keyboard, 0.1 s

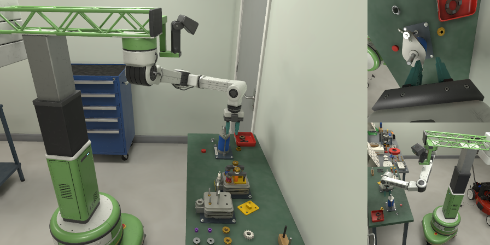R 255 662 1255, -1 100 0, 100 1 -3, 36. Base. Camera 807, 0 44 90, 100 0 0

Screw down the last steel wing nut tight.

> f1 s11 x1
